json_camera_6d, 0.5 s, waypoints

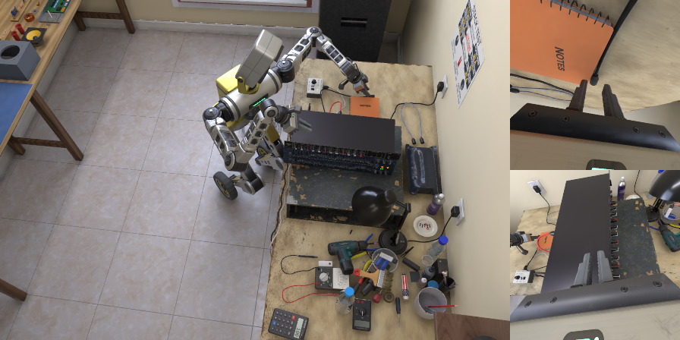R 218 -172 1800, 79 31 54, 2 86 -52, 12. L 589 -412 2300, 62 42 66, 3 -86 52, 29. Base. Camera 2587, -6 -52 -85
{"right": {"position": [0.218, -0.172, 1.800], "rotation": [0.619, -0.416, -0.666, 0.019, 0.856, -0.517], "gripper": 0.012}, "left": {"position": [0.589, -0.412, 2.300], "rotation": [-0.780, 0.302, 0.548, 0.030, -0.856, 0.515], "gripper": 0.029}, "base": [0.000, 0.000, 0.000]}

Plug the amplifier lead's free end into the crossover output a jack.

{"right": {"position": [0.218, -0.172, 1.800], "rotation": [0.618, -0.415, -0.668, 0.018, 0.857, -0.515], "gripper": 0.012}, "left": {"position": [0.616, -0.406, 2.318], "rotation": [-0.782, 0.310, 0.541, 0.017, -0.856, 0.516], "gripper": 0.029}, "base": [0.000, 0.000, 0.000]}
